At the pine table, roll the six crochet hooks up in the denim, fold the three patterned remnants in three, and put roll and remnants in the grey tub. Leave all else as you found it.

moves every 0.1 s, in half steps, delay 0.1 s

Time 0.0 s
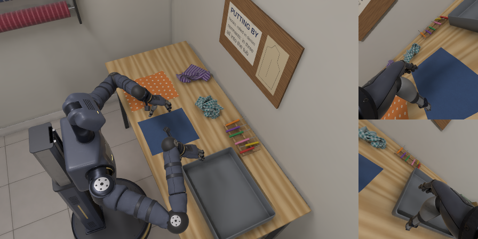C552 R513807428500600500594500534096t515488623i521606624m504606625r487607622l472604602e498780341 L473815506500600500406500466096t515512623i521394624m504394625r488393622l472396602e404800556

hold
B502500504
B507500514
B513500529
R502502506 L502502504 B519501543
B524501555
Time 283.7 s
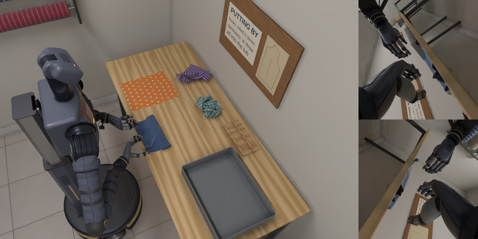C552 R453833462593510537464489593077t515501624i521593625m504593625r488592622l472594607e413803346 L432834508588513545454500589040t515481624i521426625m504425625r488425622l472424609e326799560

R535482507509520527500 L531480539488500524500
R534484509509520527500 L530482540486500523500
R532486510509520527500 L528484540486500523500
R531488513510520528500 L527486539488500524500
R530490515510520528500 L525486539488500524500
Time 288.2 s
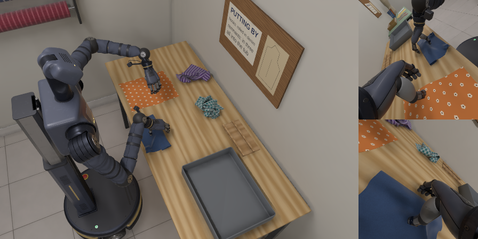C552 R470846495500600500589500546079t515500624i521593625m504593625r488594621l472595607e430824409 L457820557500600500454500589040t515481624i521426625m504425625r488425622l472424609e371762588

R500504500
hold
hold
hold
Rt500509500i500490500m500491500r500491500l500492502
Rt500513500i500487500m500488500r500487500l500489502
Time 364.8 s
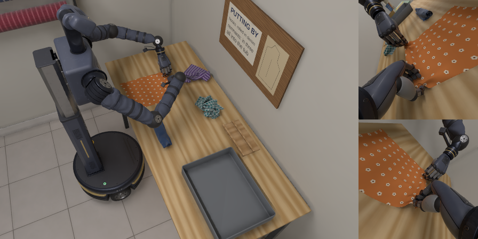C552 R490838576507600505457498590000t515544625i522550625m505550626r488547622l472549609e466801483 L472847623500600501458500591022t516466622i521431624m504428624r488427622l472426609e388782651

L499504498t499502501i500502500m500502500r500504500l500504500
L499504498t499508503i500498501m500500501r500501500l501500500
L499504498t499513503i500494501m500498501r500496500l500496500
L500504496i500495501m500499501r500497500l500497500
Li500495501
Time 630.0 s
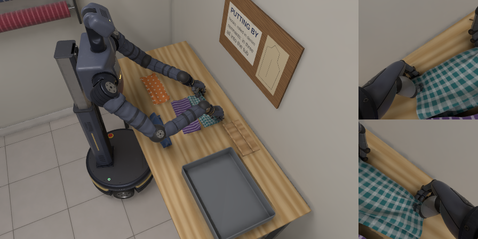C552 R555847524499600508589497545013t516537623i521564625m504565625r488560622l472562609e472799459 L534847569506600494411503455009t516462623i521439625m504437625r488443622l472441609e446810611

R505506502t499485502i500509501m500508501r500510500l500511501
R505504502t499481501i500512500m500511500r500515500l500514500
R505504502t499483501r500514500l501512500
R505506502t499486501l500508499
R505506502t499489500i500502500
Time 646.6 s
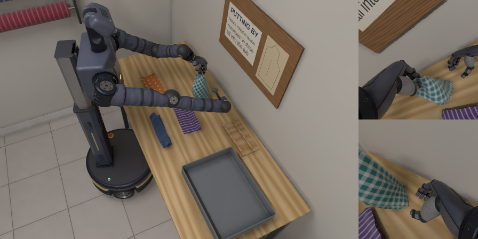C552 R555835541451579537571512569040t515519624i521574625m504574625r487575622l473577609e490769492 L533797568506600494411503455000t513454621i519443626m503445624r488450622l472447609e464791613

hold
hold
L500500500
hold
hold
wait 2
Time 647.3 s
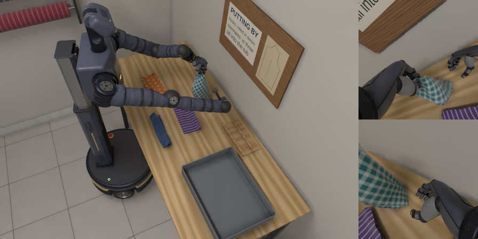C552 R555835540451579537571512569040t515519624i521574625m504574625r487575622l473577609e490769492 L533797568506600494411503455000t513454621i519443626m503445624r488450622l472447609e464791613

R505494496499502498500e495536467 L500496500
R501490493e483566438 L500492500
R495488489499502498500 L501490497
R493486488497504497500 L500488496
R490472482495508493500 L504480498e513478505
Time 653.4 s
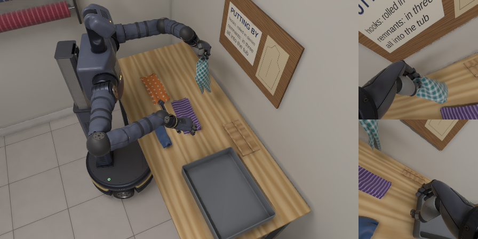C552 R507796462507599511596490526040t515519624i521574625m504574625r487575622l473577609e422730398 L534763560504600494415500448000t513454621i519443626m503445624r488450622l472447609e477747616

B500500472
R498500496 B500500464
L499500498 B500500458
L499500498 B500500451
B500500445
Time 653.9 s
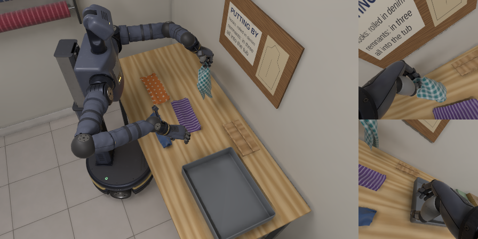C552 R498796448508599510598490515040t515519624i521574625m504574625r487575622l473577609e406730395 L537763543503600493409500458000t513454621i519443626m503445624r488450622l472447609e486747605

L499498498 B500500440
R497500499 L499498498500502500500 B500500435
L499498498 B500500430
Lm501508497 B501500426
B501500423
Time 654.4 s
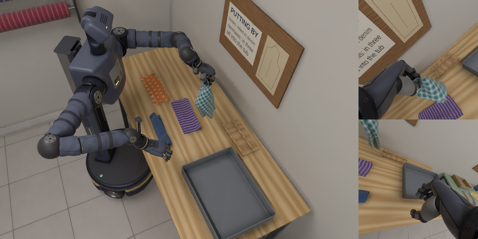C552 R475796425510599508599490492040t515519624i521574625m504574625r487575622l473577609e373729395 L535763508502600493402500481000t513454621i519443626m503445624r488450622l472447609e500747580

B500500420
B500500418
Li501521491 B500500417
R498498501 B500500416
L498500501 B500500416
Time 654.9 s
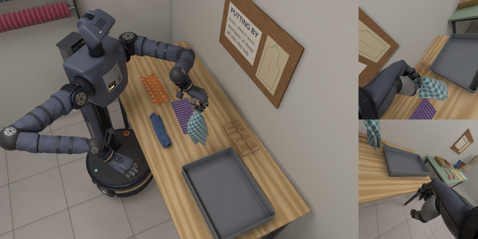C552 R435796402512599504591490460040t515519624i521574625m504574625r487575622l473577609e325729410 L518763461499600493401500515000t513454621i517443626m503445624r488450622l472447609e510747537

B501500418
B501500420
B500500422
B500500424
B500500428
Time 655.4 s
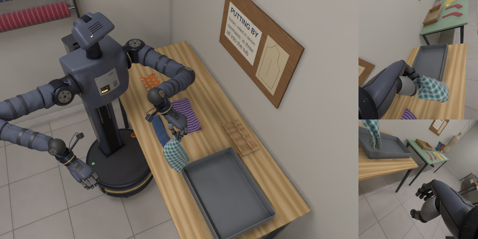C552 R398796394513599500576490436040t515519624i521574625m504574625r487575622l473577609e297729428 L494763427497600493409500541000t513454621i517442626m503445624r488450622l472447609e507747507

B500500433
L503500501 B500500439
B500500444
R503500501 B500500450
Lt506474486 B500500456
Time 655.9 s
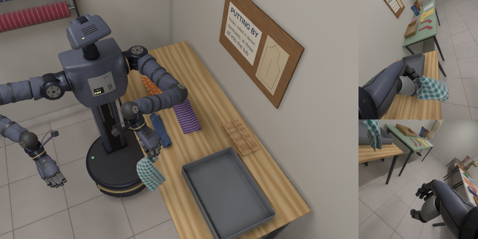C552 R361796397513599497557490418040t515519624i521574625m504574625r487575622l473577609e271729458 L462763403495600494423500564000t513454621i517442626m503445624r488450622l472447609e495747474

B501500463
L503500501 B501500470
Ll501501500 B500500477
R504498498 Lr500501500 B500500485
R504498500 L503498503 B500500493
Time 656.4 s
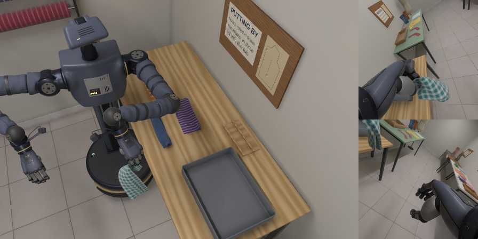C552 R346796400512599496547490412040t515519624i521574625m504574625r487575622l473577609e265729469 L447763396495600495431500572000t513454621i517442626m503445624r488450622l472448609e489747464

B503500499
B510500501
B520500501
B530500500
B539500499
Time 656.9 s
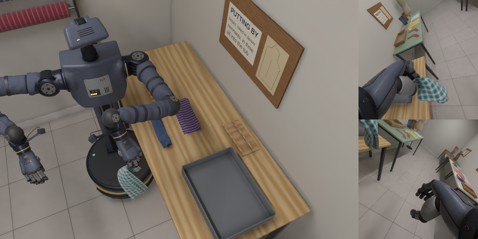C552 R347795396512599495546490412040t515519624i521574625m504574625r487575622l473577609e267730463 L448762391495600494431501573000t513454621i517442626m503445624r488450622l473448609e492747456

B546500499
B553500499
B559500500
B563500500
B566500500
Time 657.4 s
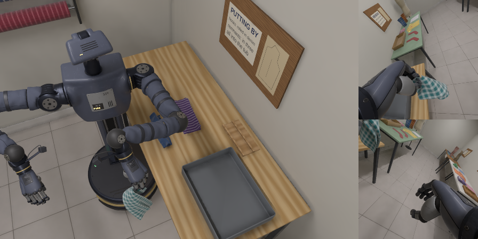C552 R355795372512599495546490412040t515519624i521574625m504574625r487575622l473577609e274730441 L456763367495600494431500573000t513454621i517442626m503445624r488450622l473448609e499747435

B568500500
B569500501
B568500501
B565500501
L499500503500498500500 B562500500
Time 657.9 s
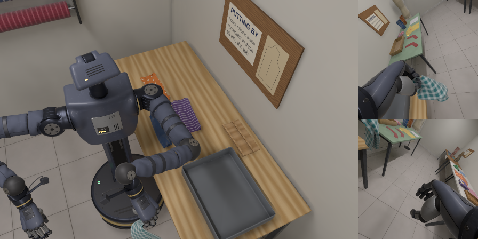C552 R367796337512599496547490412040t515519624i521574625m504574625r487575622l473577609e286730407 L469763332495600495431500573000t513454621i517442626m503445624r488450622l473448609e511747400

L499498503 B557500500
L499498503500500500500 B550500500
B543500501
B535500501
B526500500
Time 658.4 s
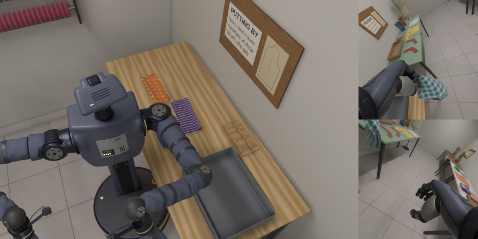C552 R377796309512599496547491412040t515519624i521574625m504574625r487575622l473577609e296730379 L478763304495600495431500572000t513454621i517442626m503445624r488450622l473448609e521747372

B517500500
hold
B501500506
B499500517
B500500530
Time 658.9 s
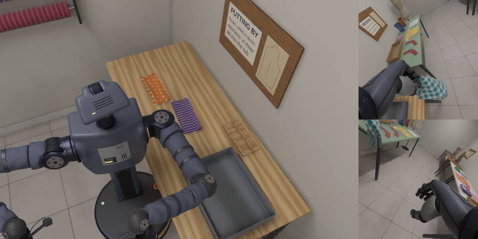C552 R380796301512599496547491412040t515519624i521574625m504574625r487575622l473577609e299730371 L481763297495600495430500572000t513454621i517442626m503445624r488450622l473448609e524747365

L506502498 B500500542
L507502497 B500500552
R504500500 B500500561
B500500568
L502498504 B500500573
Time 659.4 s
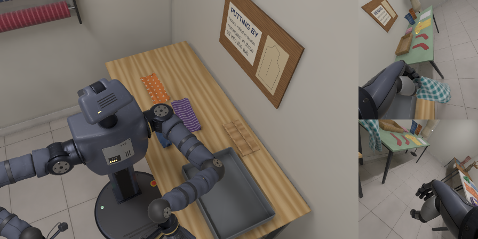C552 R406796296513599498563490423040t515519624i521574625m504574625r487575622l473577609e315731345 L507763311496600494418500557000t513454621i517442626m503445624r488450622l473448609e536747389

B500500576
R502500499 B500500577
B500500576
L499500503 B500500572
B500500567
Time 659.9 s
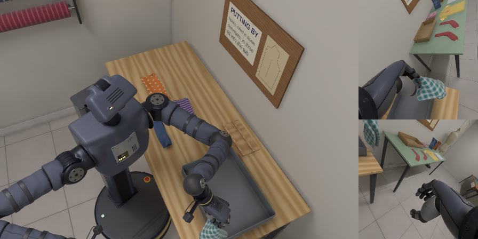C552 R442796296513599501581491442040t515519624i521574625m504574625r487575622l473577609e339731323 L536763337497600493406500534000t513454621i517442626m503445624r488450622l473448609e544747417

B500500560
L497498499 B500500551
B500500541
R497500499 B500500529
B500500517
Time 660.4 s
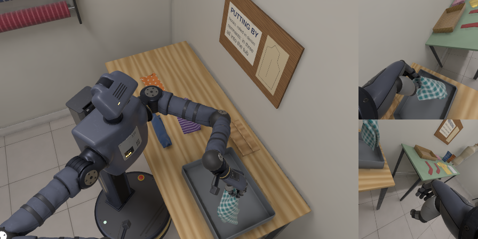C552 R471796304512599504591491460040t515519624i521574625m504574625r487575622l473577609e364731308 L554763363499600492401500514000t513454621i517442626m503445625r488450622l473448609e544747443

R495498498 L497500497
hold
hold
hold
hold
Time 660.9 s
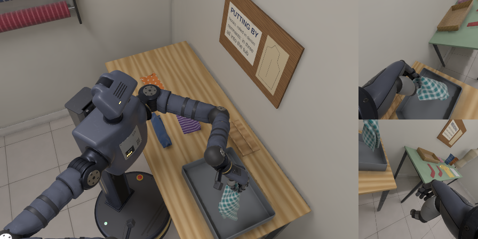C552 R474795305512599504592490463040t515519624i521574625m504574625r487575622l473577609e368730306 L555763367499600492401500511000t513454621i517442626m503445625r488450622l473448609e544747446

hold
hold
hold
hold
hold
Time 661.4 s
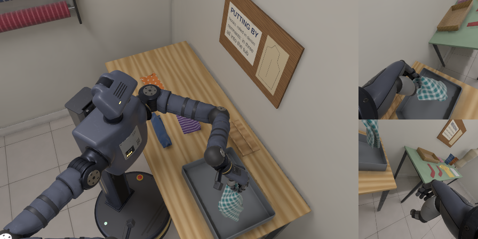C552 R474795305512599504592490463040t515519624i521574625m504574625r487575622l473577609e368730306 L555763367499600493401500511000t513454621i517442626m503445625r488450622l473448609e544747446

hold
hold
hold
hold
hold
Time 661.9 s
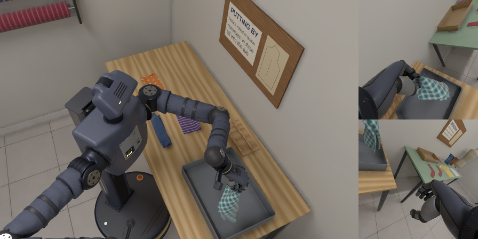C552 R474795305512599504592490463040t515519624i521574625m504574625r487575622l473577609e368730306 L555763367499600492401500511000t513454621i517442626m503445625r488450622l473448609e544747446

hold
hold
hold
hold
hold
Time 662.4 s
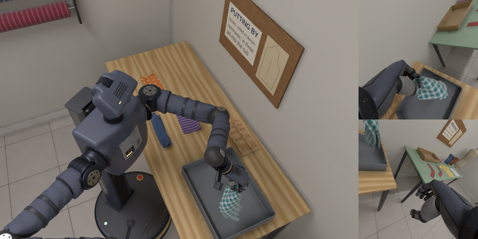C552 R474795305512599504592490463040t515519624i521574625m504574625r487575622l473577609e368730306 L555763367499600492401500511000t513454621i517442626m503445625r488450622l473448609e544747446

hold
hold
hold
hold
hold
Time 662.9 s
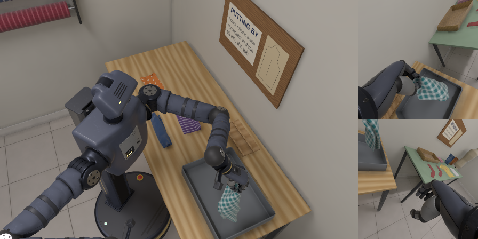C552 R474795305512599504592490463040t515519624i521574625m504574625r487575622l473577609e368730306 L555763367499600492401500511000t513454621i517442626m503445625r488450622l473448609e544747446

hold
hold
hold
hold
hold
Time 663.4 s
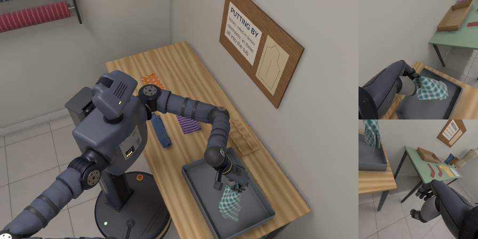C552 R474795305512599504592490463040t515519624i521574625m504574625r487575622l473577609e368730306 L555763367499600492401500511000t513454621i517442626m503445625r488450622l473448609e544747446

hold
hold
hold
hold
hold
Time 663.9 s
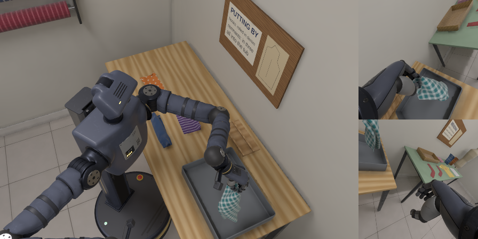C552 R474795305512599504592490463040t515519624i521574625m504574625r487575622l473577609e368730306 L555763367499600492401500511000t513454621i517442626m503445625r488450622l473448609e544747446

hold
hold
L500508500500504500500
L500518500502508499500e505498513
L501528502504514498500e507494523
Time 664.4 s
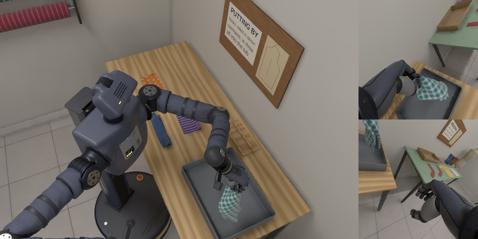C552 R474795305512599504592490463040t515519624i521574625m504574625r487575622l473577609e368730306 L555764367499600492401500512000t513454621i517442626m503445625r488450622l473448609e544748446

L502532504502518499500e507502523
L500538504502520499500
L500538504504518498500
L500534504504518498500
L500534504504520500500
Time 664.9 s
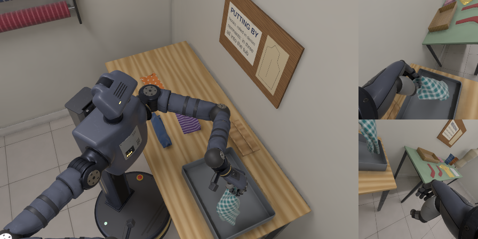C552 R474795305512599504592490463040t515519624i521574625m504574625r487575622l473577609e368730306 L555774367500600496404501529000t513454621i517442626m503445625r488450622l473448609e546751453

L500532504503520501500
L499530507502518499500
L499530509504518498500
L499528509504518498500
L500528511502508499500
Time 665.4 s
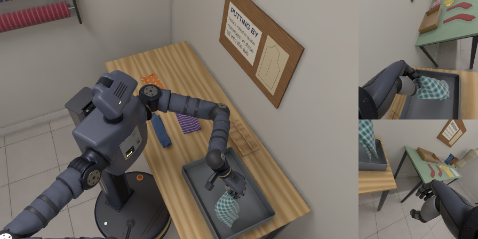C552 R474795305512599504592490463040t515519624i521574625m504574625r487575622l473577609e368730306 L555781369500600499410500544000t513454621i517442626m503445625r488450622l473448609e547755458

L500524515500498500500
L498524520500492500500
L496522526500492500500
L495522528500492500500
L495522530500492500500
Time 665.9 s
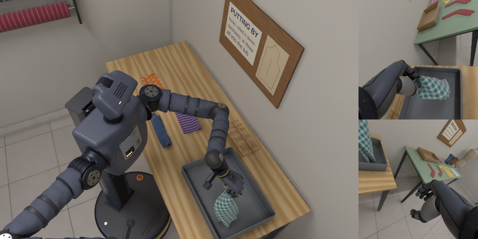C552 R474795305512599504592490463040t515519624i521574625m504574625r487575622l473577609e368730306 L555788374500600500410500544000t513454621i517442626m503445625r488450622l473448609e547759462

L495522530500492500500e501504523
L498520531500492500500
L497520529501492502500
L496524528501490502500
L497524525501488502500
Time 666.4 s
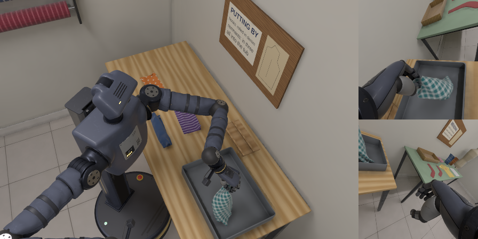C552 R474795305512599504592490463040t515519624i521574625m504574625r487575622l473577609e368730306 L554794382500600500407500537000t513454621i517442626m503445625r488450622l473448609e547762469

L497524525501486502500
L496524526501486502500
L497522525501488502500
L497522525501488502500
L498524527503488501500
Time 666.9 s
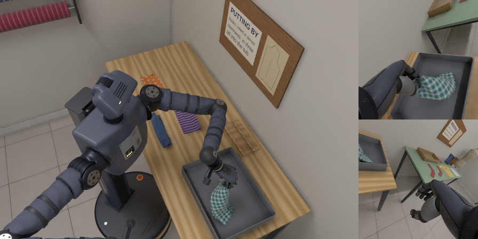C552 R474795305512599504592490463040t515519624i521574625m504574625r487575622l473577609e368730306 L553801389498600500403498525000t513454621i517442626m503445625r488450622l473448609e546765474

L497524525502486499500
L497522525500486500500
L496522526501488502500
L497522525501488502500
L497520519501490502500
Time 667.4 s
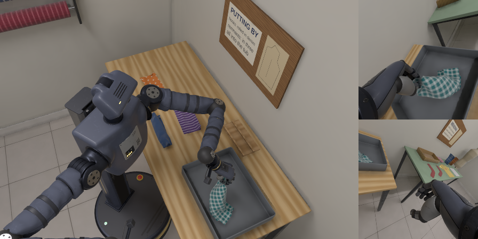C552 R474795305512599504592490463040t515519624i521574625m504574625r487575622l473577609e368730306 L552807396498600500401498514000t513454621i517442626m503445625r488450622l473448609e545769478

L497514514500492500500
hold
hold
hold
hold
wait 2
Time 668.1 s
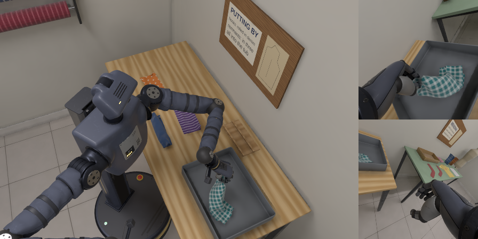C552 R474795305512599504592490463040t515519624i521574625m504574625r487575622l473577609e368730306 L551810399497600500400497508000t513454621i517442626m503445625r488450622l473448609e545771479

L500500504499496503500
L497502508500490504500
L494504511499486509500
L493504514498482512500e501496502
L492504516498480512500e503486503
L492504516499480509500e504484505
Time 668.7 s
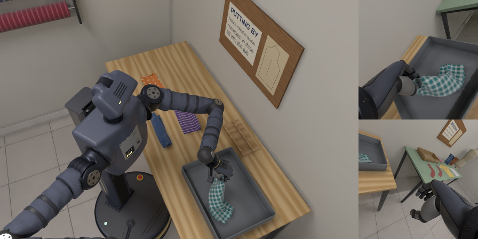C552 R474795305512599504592490463040t515519624i521574625m504574625r487575622l473577609e368730306 L550811401491600499400491498000t513454621i517442626m503445625r488450622l473448609e545771480

L492506516499480509500e504482505
L492506516498480512500e505478507
L492506516498478512500e505478507
L492508516500478511500e505480507
L491508515498480512500e503480507
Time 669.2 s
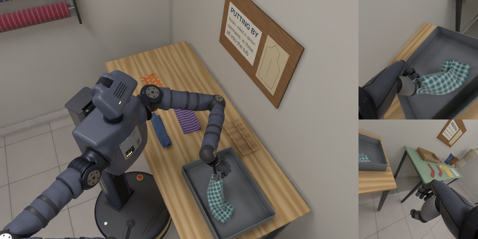C552 R474795305512599504592490463040t515519624i521574625m504574625r487575622l473577609e368730306 L547813406482598494405481477000t513454621i517442626m503445625r488450622l473448609e546765482

L491508515498480512500e504480514
L492510516498480510500e500494515
L492510518496480510500e497504519
L492512518494480511500
L492512516494480511500
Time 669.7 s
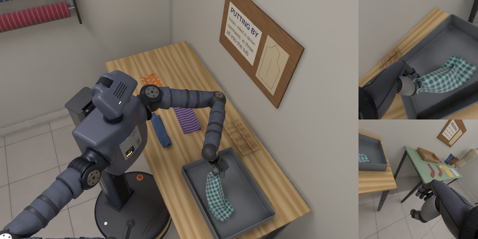C552 R474796305512599504592490463040t515519624i521574625m504574625r487575622l473577609e368730306 L545815410473596487413470460000t513454621i517442626m503445625r488450622l473448609e546764486

L492514516496480510500
L490514517496482510500
L490516517493482509500t506474486
L492516516493480509500
L495514513497484508500
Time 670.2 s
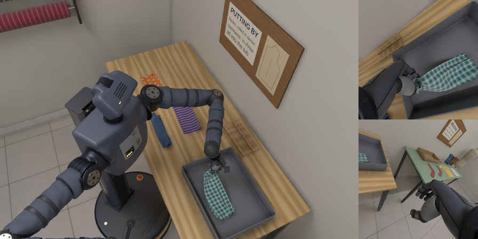C552 R474795305512599504592490463040t515519624i521574625m504574625r487575622l473577609e368730306 L542819413468592477424461448000t513454621i517442626m503445625r488450622l473448609e544766491

L496510510498488505500
hold
hold
hold
hold
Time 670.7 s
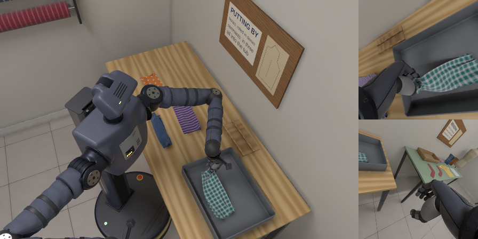C552 R474795305512599504592490463040t515519624i521574625m504574625r487575622l473577609e368730306 L541821415467590472431457442000t513454621i517442626m503445625r488450622l473448609e543768494

hold
L490500498498500501500
L481502497496498500500
L472504496494498500500
L471508497492498501500
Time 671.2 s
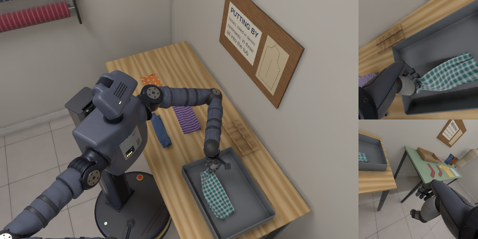C552 R474795305512599504592490463040t515519624i521574625m504574625r487575622l473577609e368730306 L539821415467590471431456443000t513454621i517442626m503445625r488450622l473448609e543768494

L474510500491498499500
L480514504491500499500
L490516506
L497520508498502501500
L502524510500504500500
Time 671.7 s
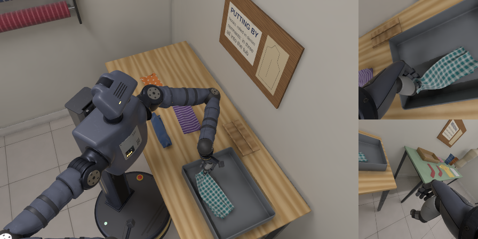C552 R474795305512599504592490463040t515519624i521574625m504574625r487575622l473577609e368730306 L533824415467588464431452446000t513453621i517442626m503445625r488450622l473448609e541771498

L505528513500504500500
L508526514
L510522513500504500500
L512520514500504500500
L516518513500504500500
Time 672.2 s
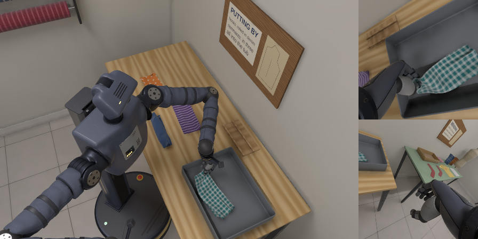C552 R474795305512599504592490463040t515519624i521574625m504574625r487575622l473577609e368730306 L535831418466587465429452448000t513453621i517442626m503445625r488450622l473448609e539772501

L521516513500504500500
L521516513500504500500e497490514
L518512512
L515506509499502498500
L509504505
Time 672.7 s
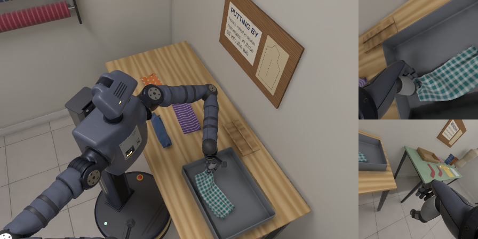C552 R474795305512599504592490463040t515519624i521574625m504574625r487575622l473577609e368730306 L540835422465587467428452451000t513453621i517442626m503445625r488450622l473448609e538771505

hold
hold
hold
L501502502499500503500
L502508506499502503500
L507512512497502503500
